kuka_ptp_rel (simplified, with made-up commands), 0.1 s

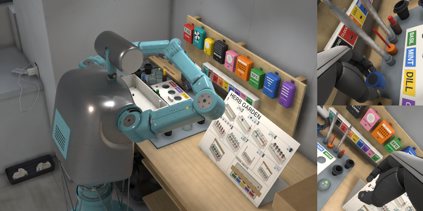R joints 138 41 -76 124 95 -101 83, 432 -136 298, 0 0 -100, 100 0 0, 14, tips 15 26 124, 15 67 125, 6 44 74. L joints 98 38 -76 74 90 -61 -13, 670 181 82, 0 0 -100, -69 73 0, 32, tips 15 -23 124, 24 -70 125, 6 -70 125. Torso joints 173. Base. Camera -425 -1315 1193, 42 71 -57, 86 -50 1

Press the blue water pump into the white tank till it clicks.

R: PTP_REL {A1 0.65, A2 -3.31, A3 -0.32, A4 -3.59, A5 -0.39, A6 -0.29, A7 -0.39}
R: GRIP(14.6)
L: PTP_REL {A1 -0.19, A2 3.31, A3 0.97, A4 1.86, A5 1.97, A6 -1.25, A7 -2.95}
L: GRIP(16.5)
L: SET_thumb({thumb_x 0.4, thumb_y -4.0, thumb_z -2.5})
L: SET_index({index_x -0.2, index_y 1.8, index_z -0.6})
L: SET_middle({middle_x -0.4, middle_y 1.7, middle_z -1.1})
